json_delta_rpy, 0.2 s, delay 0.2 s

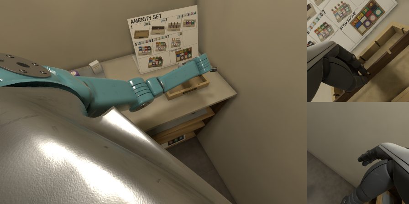R 139 -321 733, 0 -1 -100, 88 -48 0, 96, tips 15 -12 123, 21 106 124, 4 106 125. L 574 247 913, 0 2 -100, -51 -86 -2, 0, tips 16 -39 124, 24 -53 125, 5 -52 125. Base. Head 40 58. Camera 86 44 1471, 40 34 -85, 65 -76 0

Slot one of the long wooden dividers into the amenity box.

{"left": {"position": {"x": -0.9, "y": -0.4, "z": -4.4}}}
